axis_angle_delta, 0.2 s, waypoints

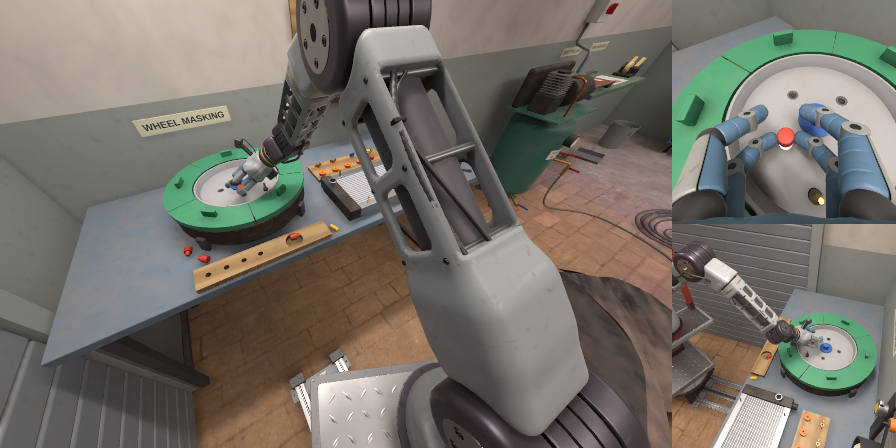R 919 424 130, 17 76 -62, 98 -21 1, 34, tips 18 -25 147, 18 25 147, -18 19 148, -18 -16 147. Base. Camera 303 181 551, 69 -8 -72, -11 -99 0

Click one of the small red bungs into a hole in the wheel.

position: 0.0 -0.1 -0.7; rotation: -0.59 0.71 0.37 0.1; gripper: 3.4; thumb: 0.0 0.0 0.0; index: 0.0 0.0 0.0; middle: 0.0 -0.2 0.0; ring: 0.0 0.2 -0.1
base: 0.0 0.0 0.0
